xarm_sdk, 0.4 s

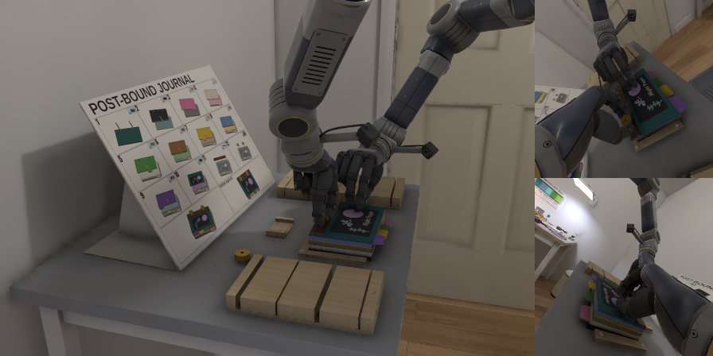R 398 -38 54, 12 70 -70, 13 69 71, 9, tips 15 36 123, 24 61 125, 6 61 126, -10 40 66, -21 39 60. L 447 36 57, 0 0 -100, 3 100 0, 17, tips 17 -29 124, 24 -61 125, 6 -62 125, -10 -43 56, -22 -42 51. Base. Camera 280 813 414, 30 -89 -34, -95 -31 -3
right.set_servo_cartesian([397.5, -37.9, 53.8, 134.5, -0.3, 170.0])
right.set_gripper_position(83)
right.move_thumb(15.2, 36.5, 123.2)
right.move_index(23.5, 60.9, 125.2)
right.move_middle(6.3, 60.7, 125.7)
right.move_ring(-9.6, 40.4, 65.7)
right.move_little(-21.4, 39.3, 59.5)
left.set_servo_cartesian([446.9, 36.1, 56.6, -179.8, 0.1, 178.4])
left.set_gripper_position(151)
left.move_thumb(16.9, -29.5, 124.0)
left.move_index(24.4, -60.9, 125.1)
left.move_middle(5.5, -62.3, 125.1)
left.move_ring(-10.0, -43.0, 55.9)
left.move_little(-21.9, -41.6, 50.8)
base.move(0.0, 0.0, 0.0)

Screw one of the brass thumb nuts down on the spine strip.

right.set_servo_cartesian([397.9, -39.1, 44.8, 135.3, -0.3, 169.8])
right.set_gripper_position(335)
right.move_thumb(13.2, 8.6, 126.2)
right.move_index(23.5, 61.1, 125.3)
right.move_middle(6.3, 60.9, 125.8)
right.move_ring(-9.7, 40.5, 65.1)
right.move_little(-20.4, 39.3, 59.5)
left.set_servo_cartesian([449.9, 36.2, 56.9, -179.7, 0.1, 150.5])
left.set_gripper_position(21)
left.move_thumb(12.9, -45.6, 119.0)
left.move_index(22.6, -53.7, 122.4)
left.move_middle(6.1, -55.1, 122.1)
left.move_ring(-10.0, -42.6, 55.8)
left.move_little(-21.4, -41.2, 51.2)
